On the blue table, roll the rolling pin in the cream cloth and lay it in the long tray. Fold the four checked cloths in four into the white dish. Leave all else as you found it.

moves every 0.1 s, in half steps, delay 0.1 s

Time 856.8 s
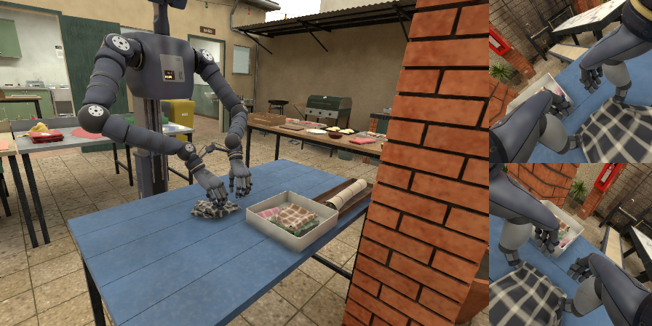C518 R476609463512599507577495436044t515517625i521576625m504576625r487577622l472578609e381533451 L496606482491599488454506588044t515483624i521424625m504424625r487423622l472421609e496540587

R468498498498528506500 L503486514499508497500
R468498499498528506500 L504488517502508496500
R465500500496528505500 L506490518502508496500
R469500502498528506500 L506490518501506498500e518486514
R472502504498528506500 L504492517501506498500
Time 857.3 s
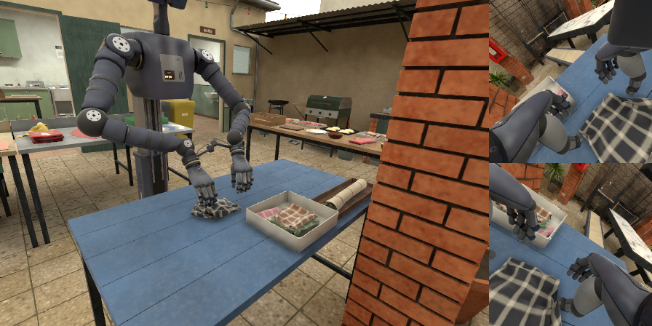C518 R468609463508600502559497420044t515517625i521576625m504576625r487577622l472578609e377537454 L497604486493599489459507591044t515483624i521424625m504424625r487423622l472421609e501537592

R477502503498528506500 L504492517500508496500
R476506505500528504500 L504492517500510496500
R478508506500528504500e506514516 L502492516501510498500
R478512506500528506500e511514515 L502494516501508498500
R480514507500528506500 L501494518500508496500
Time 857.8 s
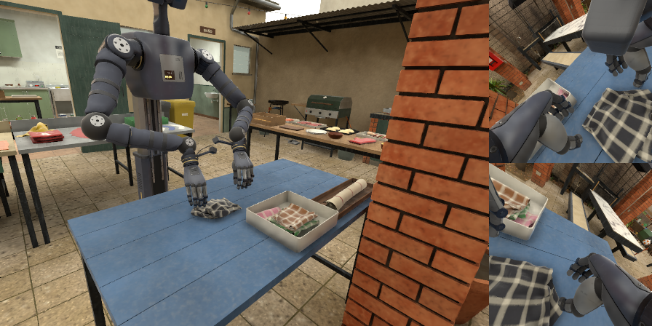C518 R461611464504600500536498407044t515517625i521576625m504576625r487577622l472578609e378541459 L498601491495599490467508594044t515483624i521424625m504424625r487423622l472421609e504534596

R482516507500528504500 L501496518500508496500
R484516506500524504500 L502496516501508498500
R487512505500518504500 L501498513501506498500
R490508504501512503500 L501498509
R494506504500508500500 L500500504500502500500
